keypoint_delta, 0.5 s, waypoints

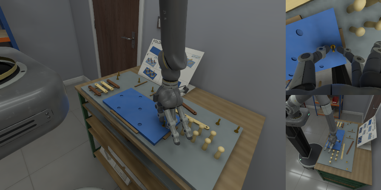R 125 432 441, 4 100 -8, 42 -9 -90, 21, tips 0 -23 176, 30 122 159, 0 21 178, -30 124 157. Base. Camera 493, 4 56 83, 100 -6 0

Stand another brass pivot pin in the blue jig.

R501476500497500504501499496t500499500i500503498m500500500r500500500 B500500500
